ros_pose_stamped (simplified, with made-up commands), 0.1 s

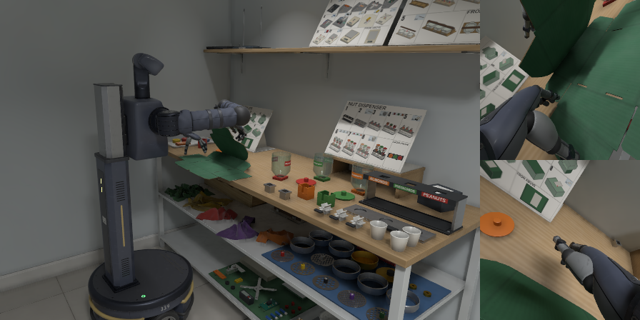R 583 -8 905, -13 9 -99, 99 -4 -14, 0, tips 65 95 80, 23 80 105, 5 84 111, -13 78 105, -32 68 91. L 452 183 817, 6 -6 -100, -85 53 -9, 96, tips 15 12 123, 21 -104 125, 4 -106 126, -12 -105 122, -28 -103 103. Base. Camera -692 -1657 1354, 61 75 -26, 78 -62 2
right_pose: {position: {x: 0.5827, y: -0.0078, z: 0.9046}, orientation: {x: -0.719, y: -0.690, z: 0.018, w: 0.077}}
right_gripper: {position: 0.0000}
right_thumb: {thumb_x: 0.0646, thumb_y: 0.0954, thumb_z: 0.0801}
right_index: {index_x: 0.0229, index_y: 0.0800, index_z: 0.1049}
right_middle: {middle_x: 0.0047, middle_y: 0.0844, middle_z: 0.1113}
right_ring: {ring_x: -0.0128, ring_y: 0.0782, ring_z: 0.1053}
right_little: {little_x: -0.0316, little_y: 0.0684, little_z: 0.0906}
left_pose: {position: {x: 0.4520, y: 0.1831, z: 0.8165}, orientation: {x: -0.485, y: 0.873, z: -0.042, w: 0.014}}
left_gripper: {position: 0.0960}
left_thumb: {thumb_x: 0.0153, thumb_y: 0.0118, thumb_z: 0.1229}
left_index: {index_x: 0.0209, index_y: -0.1038, index_z: 0.1249}
left_middle: {middle_x: 0.0037, middle_y: -0.1060, middle_z: 0.1257}
left_ring: {ring_x: -0.0123, ring_y: -0.1051, ring_z: 0.1218}
left_little: {little_x: -0.0278, little_y: -0.1031, little_z: 0.1030}
base: {forward: 0.0000, left: 0.0000, turn_left: 0.000}

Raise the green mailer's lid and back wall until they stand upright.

right_pose: {position: {x: 0.5845, y: -0.0032, z: 0.8779}, orientation: {x: -0.712, y: -0.688, z: 0.039, w: 0.138}}
right_index: {index_x: 0.0229, index_y: 0.0801, index_z: 0.1049}
right_middle: {middle_x: 0.0045, middle_y: 0.0847, middle_z: 0.1110}
right_little: {little_x: -0.0316, little_y: 0.0685, little_z: 0.0906}
left_pose: {position: {x: 0.4454, y: 0.1663, z: 0.8215}, orientation: {x: -0.418, y: 0.906, z: -0.069, w: 0.024}}
left_thumb: {thumb_x: 0.0152, thumb_y: 0.0127, thumb_z: 0.1234}
left_index: {index_x: 0.0209, index_y: -0.1059, index_z: 0.1247}
left_middle: {middle_x: 0.0037, middle_y: -0.1064, middle_z: 0.1256}
left_ring: {ring_x: -0.0123, ring_y: -0.1071, ring_z: 0.1219}
left_little: {little_x: -0.0285, little_y: -0.1050, little_z: 0.1021}
base: {forward: 0.0001, left: 0.0000, turn_left: 0.000}
